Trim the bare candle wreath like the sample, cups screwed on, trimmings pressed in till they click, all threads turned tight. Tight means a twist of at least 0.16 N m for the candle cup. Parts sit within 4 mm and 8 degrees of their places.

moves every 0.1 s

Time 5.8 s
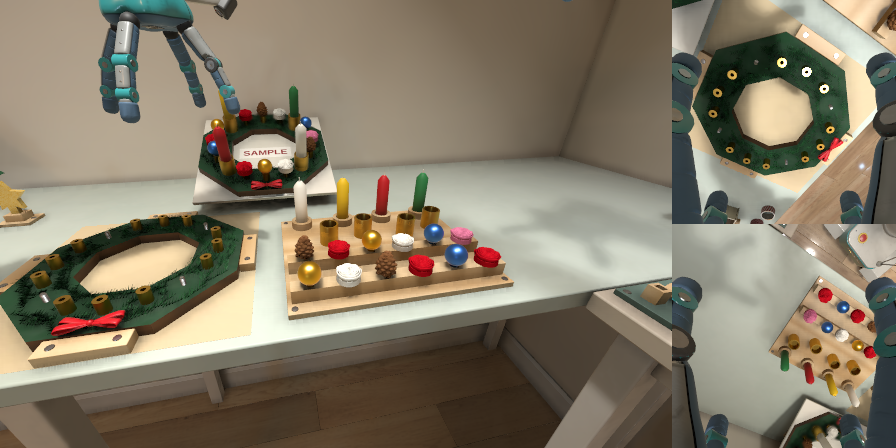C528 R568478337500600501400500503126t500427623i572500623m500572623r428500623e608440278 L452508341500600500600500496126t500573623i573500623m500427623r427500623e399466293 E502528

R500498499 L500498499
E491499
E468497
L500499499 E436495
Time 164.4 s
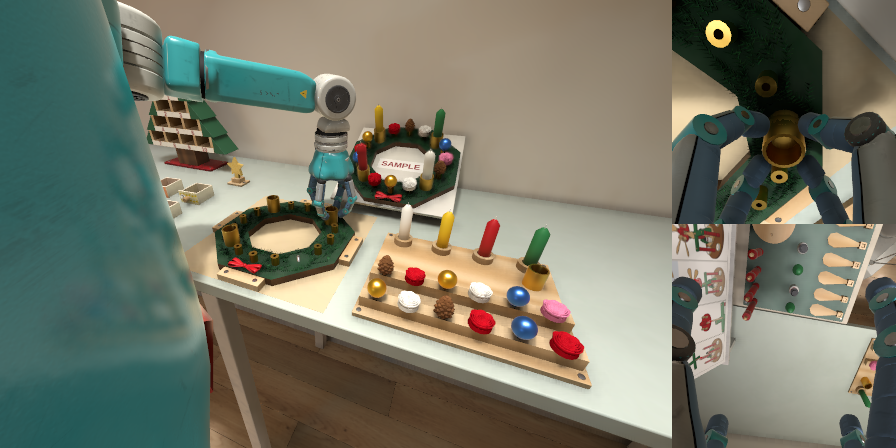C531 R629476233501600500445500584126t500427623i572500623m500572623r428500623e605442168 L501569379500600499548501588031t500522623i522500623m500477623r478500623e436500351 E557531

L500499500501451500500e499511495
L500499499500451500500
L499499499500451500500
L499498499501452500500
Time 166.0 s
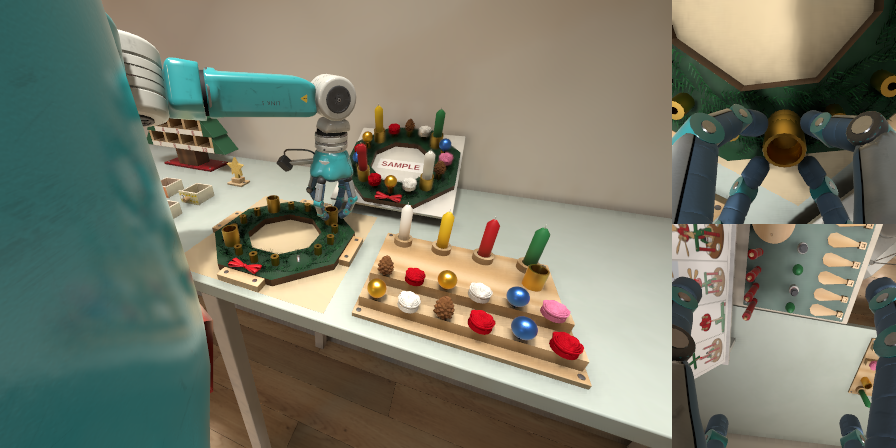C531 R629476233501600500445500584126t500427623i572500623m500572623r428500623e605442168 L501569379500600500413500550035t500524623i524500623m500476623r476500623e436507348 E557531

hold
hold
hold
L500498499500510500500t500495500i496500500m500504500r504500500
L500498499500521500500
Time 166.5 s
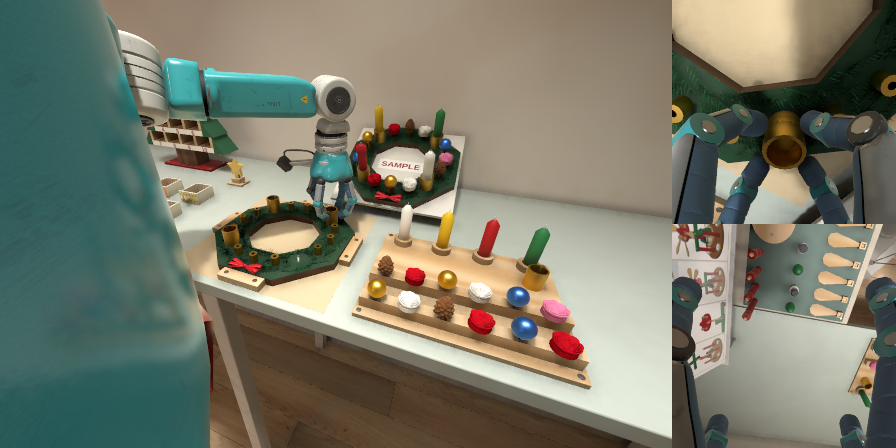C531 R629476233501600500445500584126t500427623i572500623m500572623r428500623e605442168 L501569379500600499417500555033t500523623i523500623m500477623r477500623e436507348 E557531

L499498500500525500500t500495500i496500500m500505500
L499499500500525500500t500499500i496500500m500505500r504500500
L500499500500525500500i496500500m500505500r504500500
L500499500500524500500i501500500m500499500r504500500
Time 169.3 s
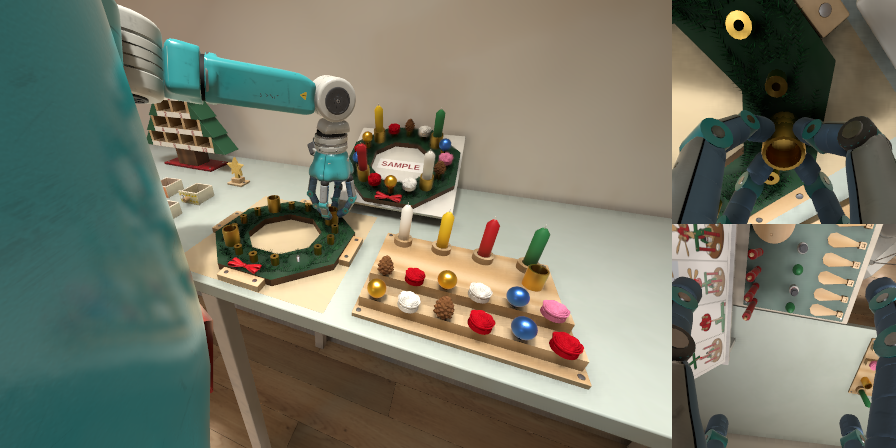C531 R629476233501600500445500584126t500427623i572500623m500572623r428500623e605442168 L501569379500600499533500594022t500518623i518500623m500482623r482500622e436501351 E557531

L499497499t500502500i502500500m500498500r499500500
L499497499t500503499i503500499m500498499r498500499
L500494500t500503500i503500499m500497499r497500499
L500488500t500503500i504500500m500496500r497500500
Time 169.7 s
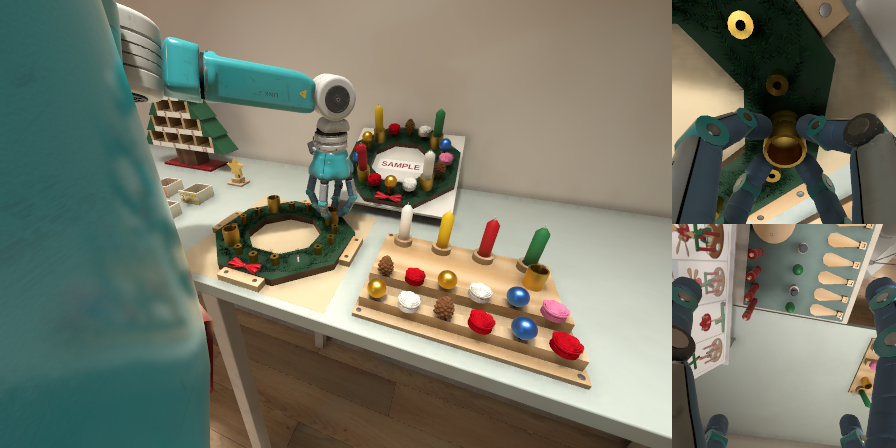C531 R629476233501600500445500584126t500427623i572500623m500572623r428500623e605442168 L501568379500600499534500594028t500521622i521500622m500480623r479500622e435500351 E557531

L500481498500501500500r497500500
L500474496500503500500t500502500
L501470485500506500500i502500500m500498500r498500500
L503471470500509500500
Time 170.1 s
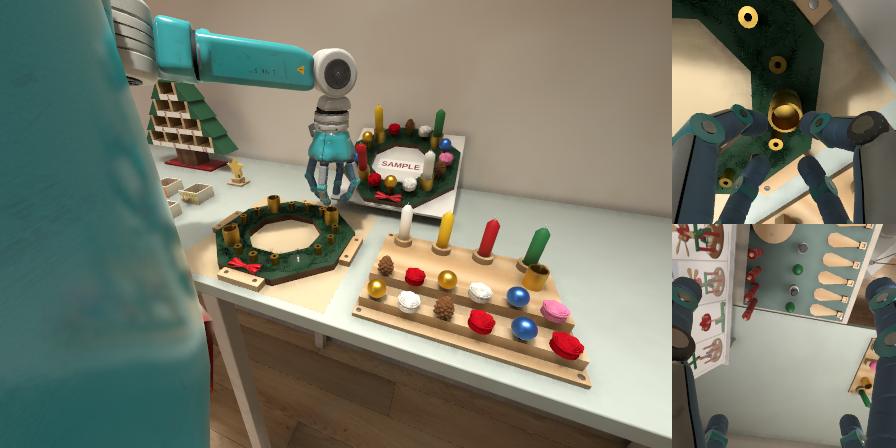C531 R629476233501600500445500584126t500427623i572500623m500572623r428500623e605442168 L501560378500600500537500593033t500523623i523500623m500477623r477500623e433495352 E557531

L506476456500510500500t500501500
L510480446500510500500
L515484442499510500500
L520488441499510500500
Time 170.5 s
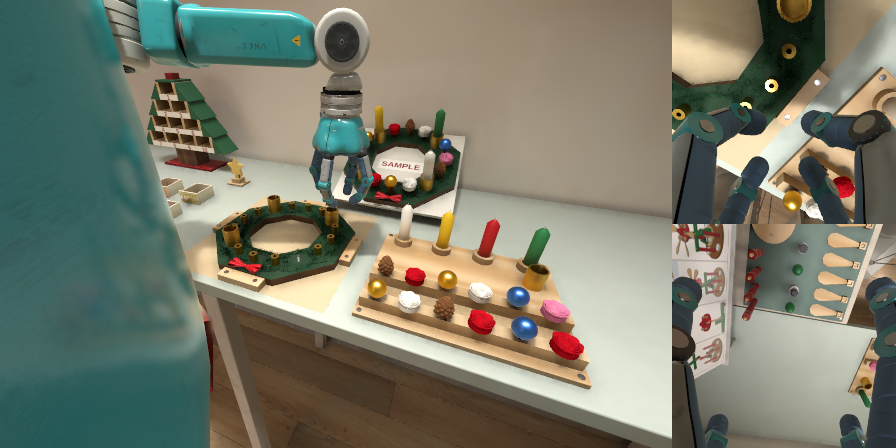C531 R628477233501600500445500583126t500427623i572500623m500572623r428500623e604443167 L504550353500600500552500586036t500525623i525500623m500475623r476500623e431493352 E557531

L526491444500510500500
L533494448500510500500
L541497455499510500500
L549500462499510500500
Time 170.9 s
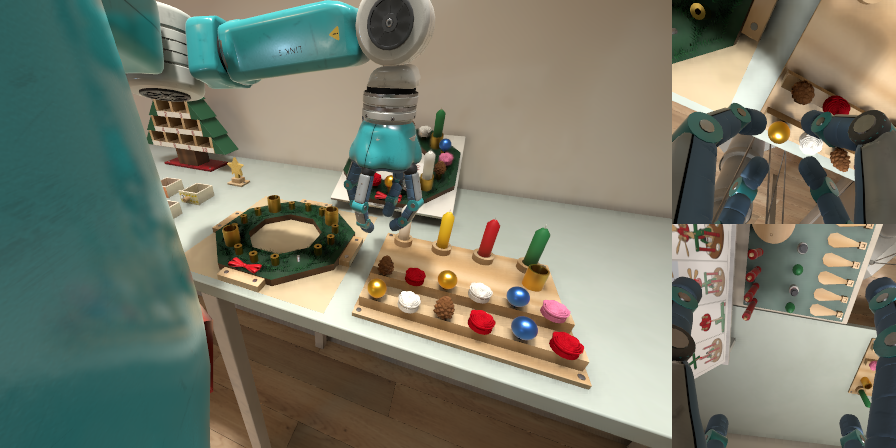C531 R628477233501600500445500583126t500427623i572500623m500572623r428500623e604443167 L518548330500600500564500577036t500525623i525500623m500475623r476500623e449502352 E557531

L555504473500510500500e562508494
L558507483500510499500e560501491
L559508494500510499500
L559511502500510500500
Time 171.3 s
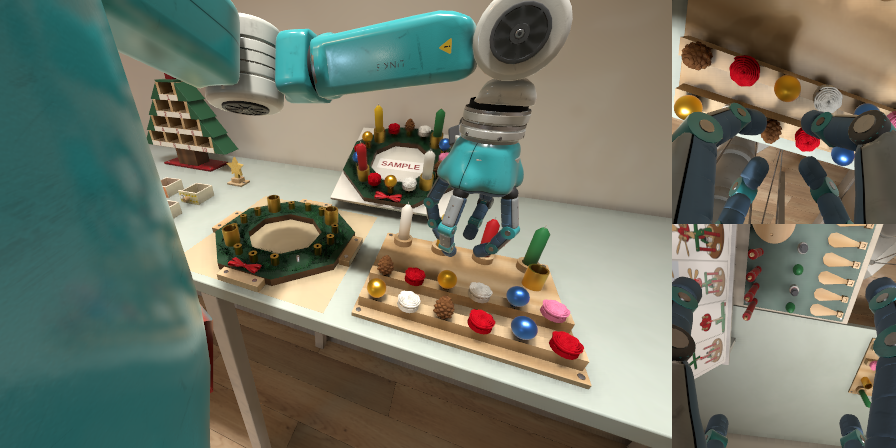C531 R629476233501600500445500584126t500427623i572500623m500572623r428500623e605442168 L545550323500600500575500566036t500525623i525500623m500475623r476500623e477504348 E557531

L558513509500510500500
L556515513500510499500
L549515515500510499500
L540514515500510499500
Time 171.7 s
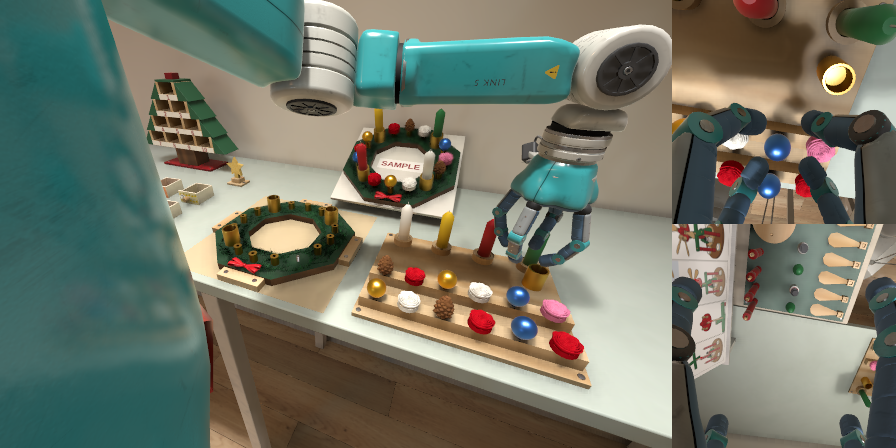C531 R630476233501600500445500584126t500427623i572500623m500572623r428500623e605442168 L570557327499600500585501553036t500525623i525500623m500475623r476500623e498502338 E557531

L529512513500509499500
L520509510501507499500
L511506506501505499500
hold
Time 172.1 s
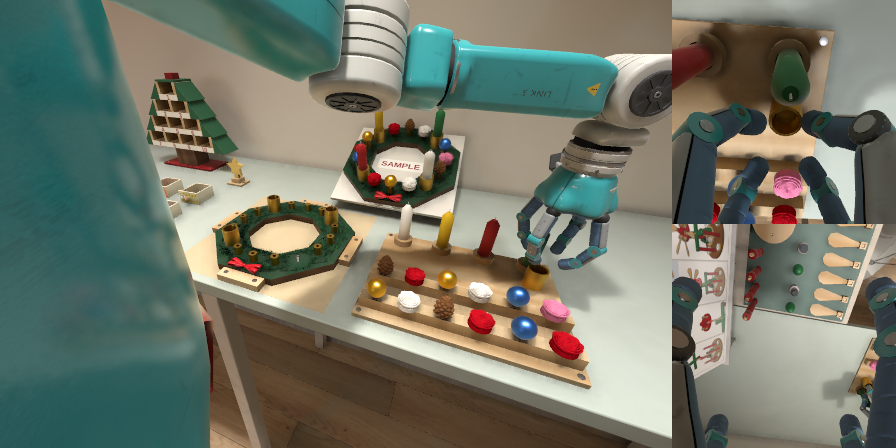C531 R629476233501600500445500584126t500427623i572500623m500572623r428500623e605442168 L580561331499600500590501543036t500525623i525500623m500475623r476500623e508500331 E557531

L499499501500500499500
hold
hold
L499506499
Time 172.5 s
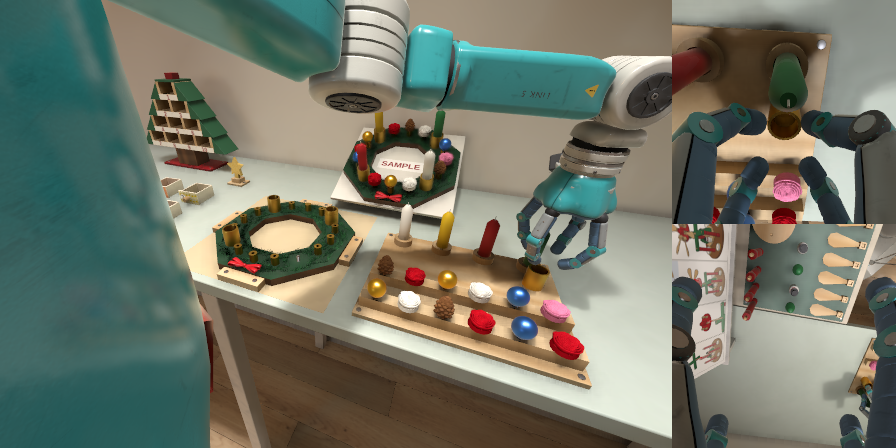C531 R630476233501600500445500584126t500427623i572500623m500572623r428500623e605442168 L580562332500600500590500543036t500525623i525500623m500475623r476500623e508500331 E557531

L499517499
L499520499
L500514499
L500507500
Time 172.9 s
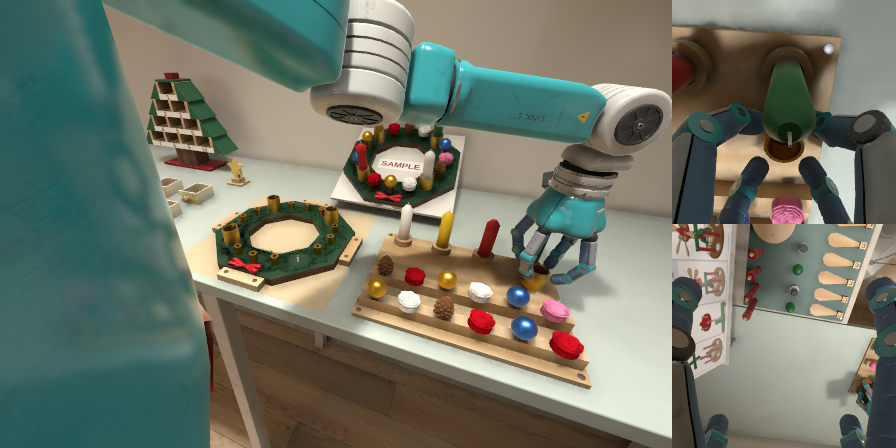C531 R629476233501600500445500584126t500427623i572500623m500572623r428500623e605442168 L580569332500600500590500543036t500525623i525500623m500475623r476500623e508503329 E557531

hold
hold
L499497499
L499493499
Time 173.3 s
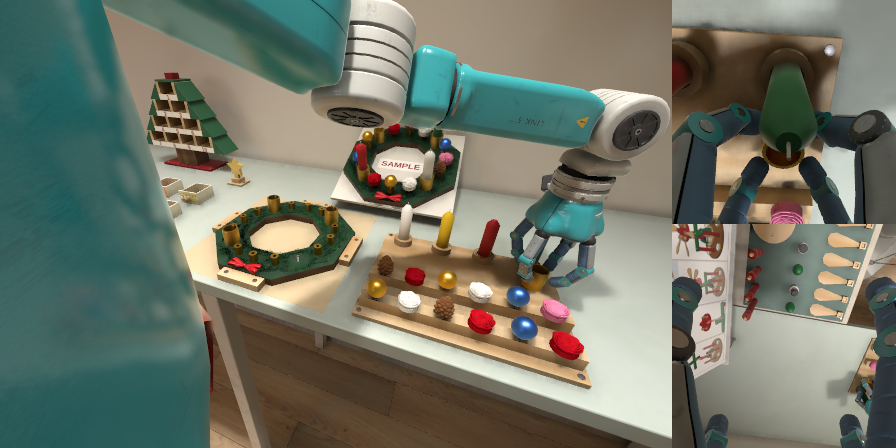C531 R629476233501600500445500584126t500427623i572500623m500572623r428500623e605442168 L580570332500600500590500543036t500525623i525500623m500475623r476500623e508503329 E557531

L499488499
L498481499
L496477497
L494483494500499500500
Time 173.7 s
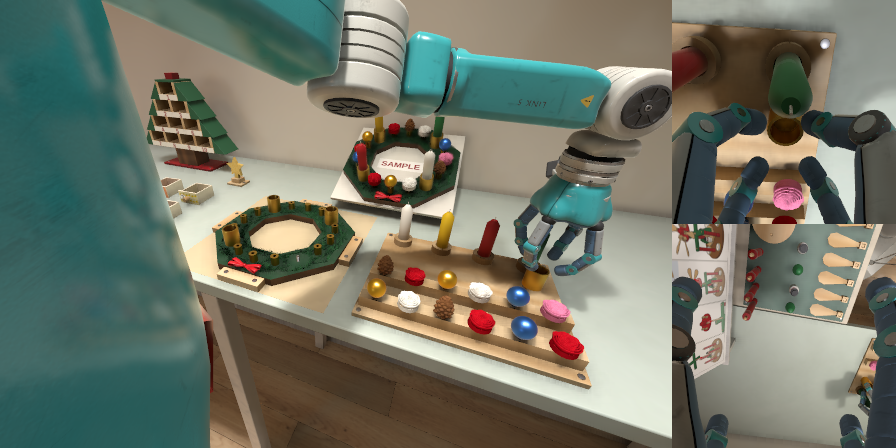C531 R629476233501600500445500584126t500427623i572500623m500572623r428500623e605442168 L579563331500600500590500543036t500525623i525500623m500475623r476500623e507501332 E557531

L492493492
L494498494500499500500
hold
hold
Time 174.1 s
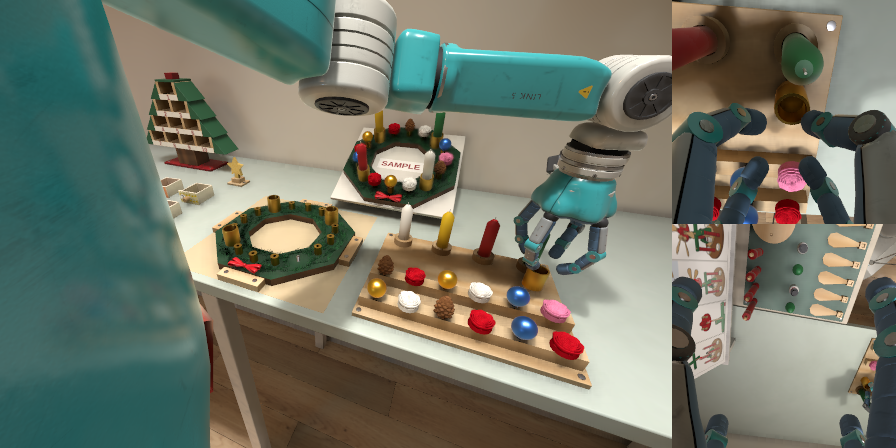C531 R630476233501600500445500584126t500427623i572500623m500572623r428500623e605442168 L577561329500600500589500545036t500525623i525500623m500475623r476500623e505501333 E557531

hold
L503505504
L507512508
L506515506
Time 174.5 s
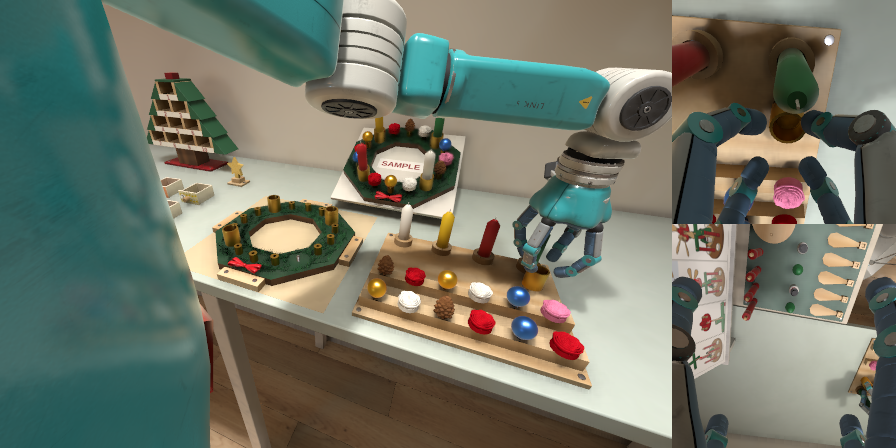C531 R630476233501600500445500584126t500427623i572500623m500572623r428500623e605442168 L580565331500600500589500545036t500525623i525500623m500475623r476500623e507502331 E557531

L503514502
L500510500
L499506500
hold
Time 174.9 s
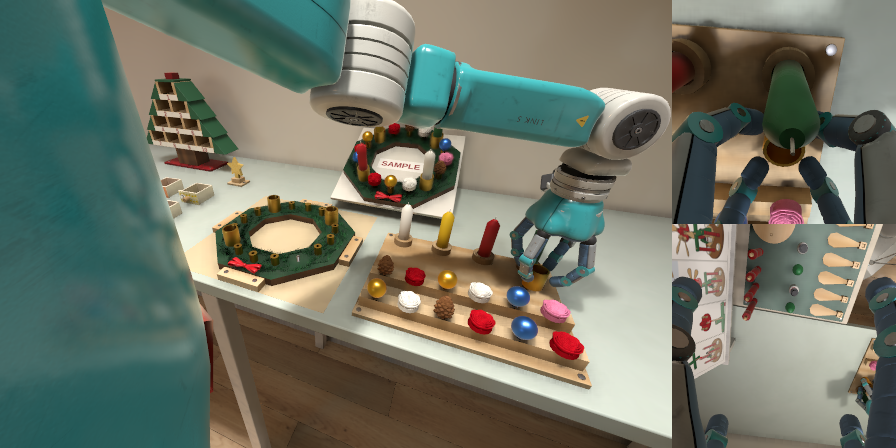C531 R629476233501600500445500584126t500427623i572500623m500572623r428500623e605442168 L580570332500600500589500545036t500525623i525500623m500475623r476500623e508503329 E557531

hold
hold
L499498499500499500500t500496500i496500500m500505500r504500500
L499498499500498500500
L499499500500497500500t500496500i496500500m500505500
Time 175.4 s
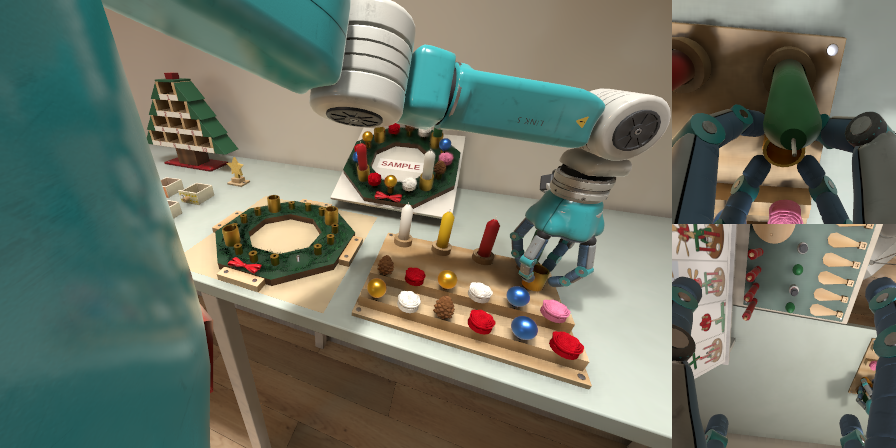C531 R629476233501600500445500584126t500427623i572500623m500572623r428500623e605442168 L580570332500600500589500546030t500522623i522500623m500478623r478500623e508503329 E557531

L499499500500497500500t500496500i496500500m500505500r504500500
L499498499500497500500t500496500i496500500m500505500r504500500
L499497499500497500500t500498500i496500500m500501500r504500500
L499493500t500499500i499500500m500502499r501500500
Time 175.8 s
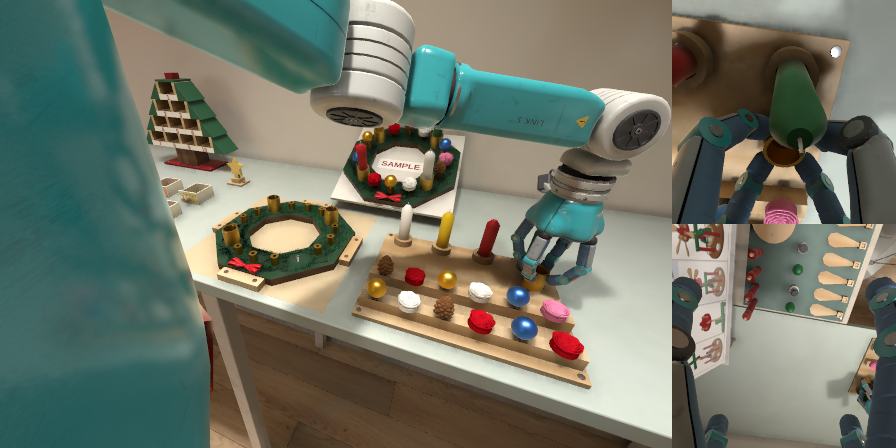C531 R629476233501600500445500584126t500427623i572500623m500572623r428500623e605442168 L580570331500600500587500550025t500519623i519500623m500481624r481500623e508503329 E557531

L499487500t500495498i493500497m500509496r507500497
L500479499t500490495i487500493m500516492r514500493
L498473500500499500500t500487493i483500491m500519490r518500490
L486471502500494500500e484496517
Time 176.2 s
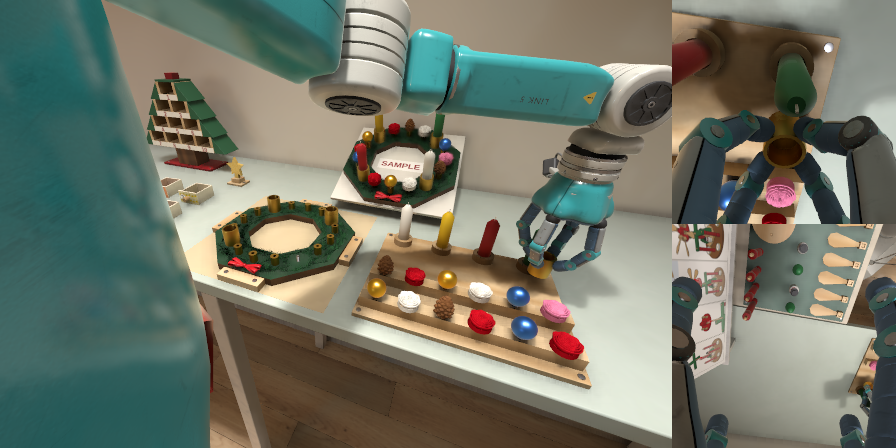C531 R630476233501600500445500584126t500427623i572500623m500572623r428500623e605442168 L580562332500600500586500551022t500518623i518500622m500483623r482500622e507500332 E557531

L471473504500487500500e471502524
L457479506500480500500t500489495r516500492
L448485507500474500500
L443490507500471500500
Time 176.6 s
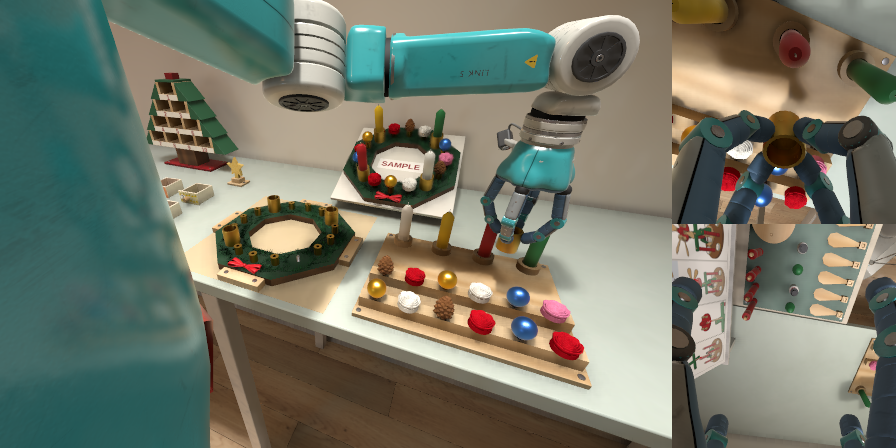C531 R629476233500600500445500584126t500427623i572500623m500572623r428500623e605442168 L566554334500600500572500569022t500518622i518500622m500483623r482500622e490502343 E557531

L443492507500471500500
L442495508499471500500
L443496508499471500500
L443497507500471501500
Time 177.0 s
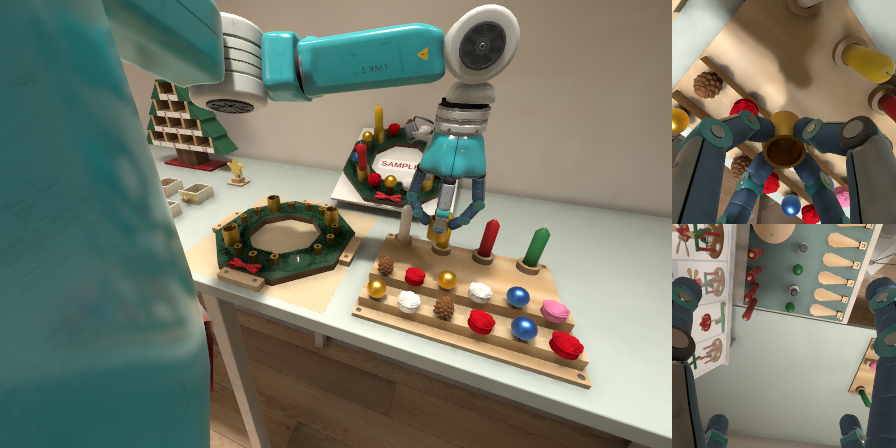C531 R629476233500600500445500584126t500427623i572500623m500572623r428500623e605442168 L538551339501600500530500595022t500518623i518500622m500483623r482500622e466504351 E557531

L443498507500471501500
L443499507500472500500
L443500508500471500500
L443502508500471501500
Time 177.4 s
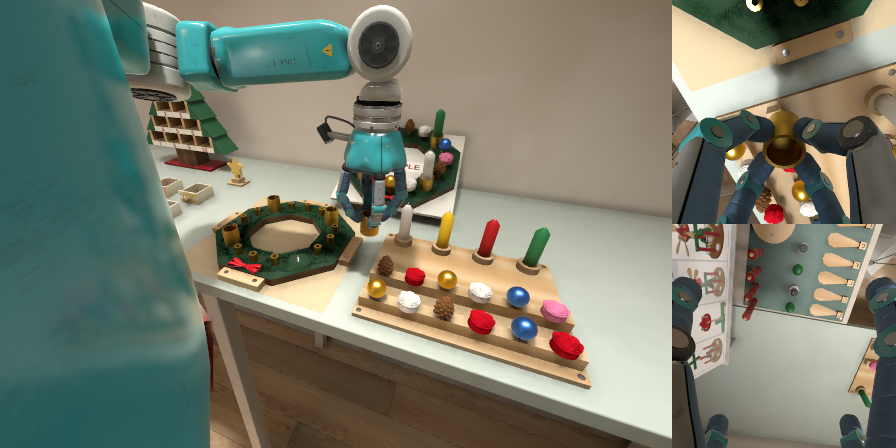C531 R629476233500600500445500584126t500427623i572500623m500572623r428500623e605442168 L513551342501600500487500599022t500518623i518500622m500483623r482500622e440499352 E557531

L446503507500471501500
L454503506500471500500
L462503505500472500500e463483489
L471503504500477500500e475486491
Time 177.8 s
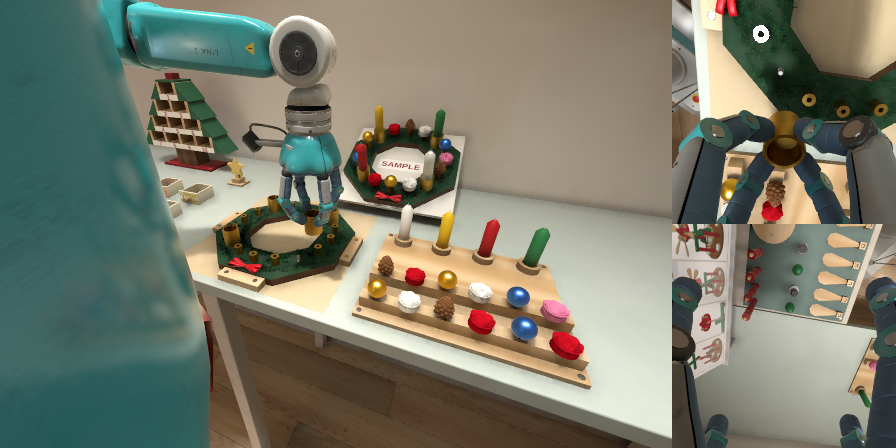C531 R628477233500600500445500583126t500427623i572500623m500572623r428500623e604443167 L490554345500600500445500584022t500518623i518500622m500483623r482500622e418491347 E557531

L480502503500482500500e483491493
L490500502500490500500e493494497
Le499499499
hold
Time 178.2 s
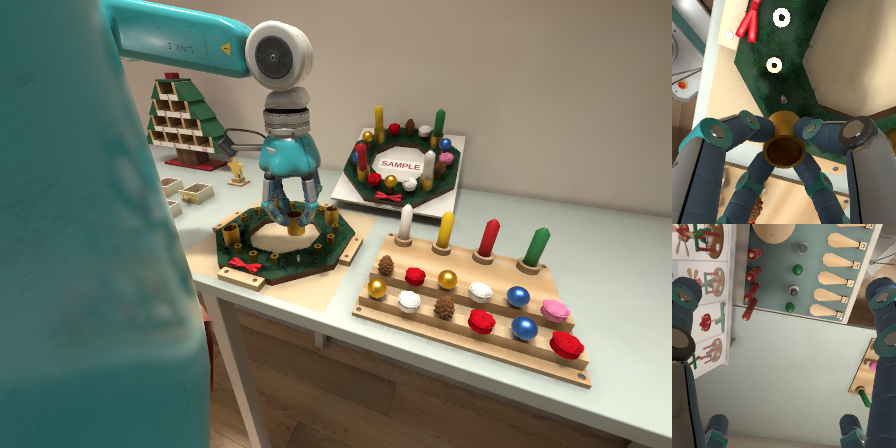C531 R628477233501600500445500583126t500427623i572500623m500572623r428500623e604443167 L485555346500600500432500573022t500518623i518500622m500483623r482500622e413488345 E557531

hold
L499506499
L499514499
L499519499
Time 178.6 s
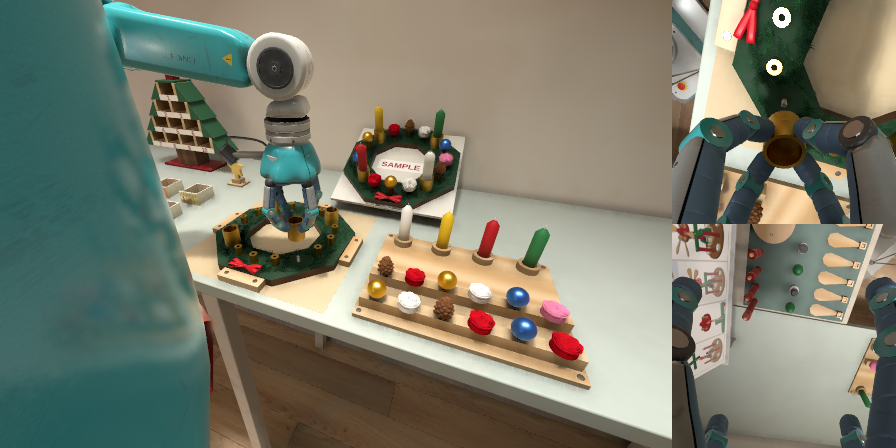C531 R629476233501600500445500584126t500427623i572500623m500572623r428500623e605443168 L487556346500600500433500574022t500518623i518500622m500483623r482500622e415490346 E557531

L498522499
L499520499
L499516500
L500510500
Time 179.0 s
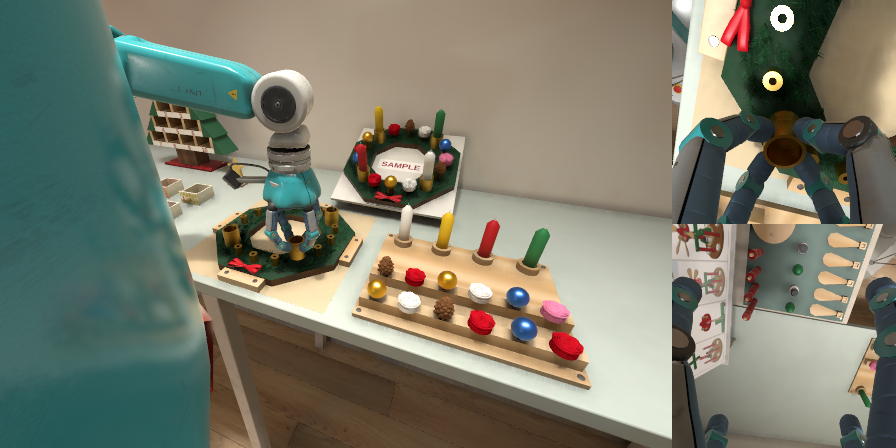C531 R629476233501600500445500584126t500427623i572500623m500572623r428500623e605443168 L487566346500600500433500574022t500518623i518500622m500483623r482500622e416496345 E557531

L499505500
L499501499
hold
hold
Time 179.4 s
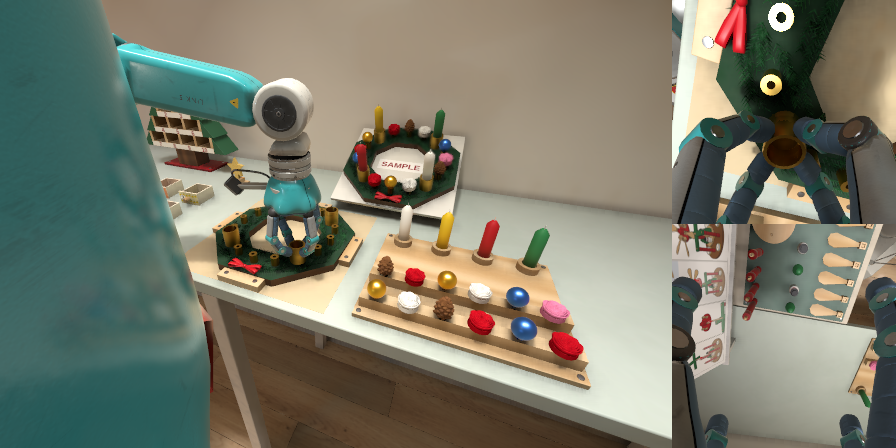C531 R629476233501600500445500584126t500427623i572500623m500572623r428500623e605443168 L487568346500600500433500574022t500518623i517500622m500483623r482500622e416497345 E557531

L499499500500508500500
L499499500500518500500
L499499500500532500500
L499499500500545500500
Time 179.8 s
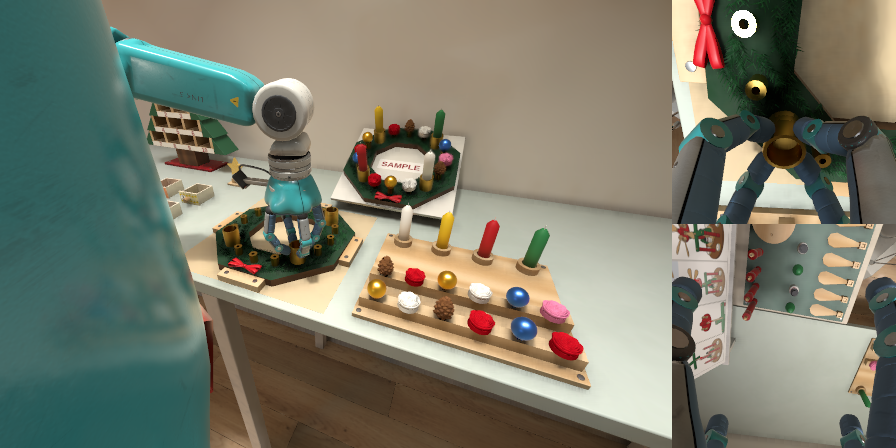C531 R629476233501600500445500584126t500427623i572500623m500572623r428500623e605443168 L487568346500600500463500593022t500518623i517500622m500483623r482500622e416495346 E557531

L499499500500550500500t500488494m500517492
L499499500500551500500
L499499500500552500500
L499499499500551500500
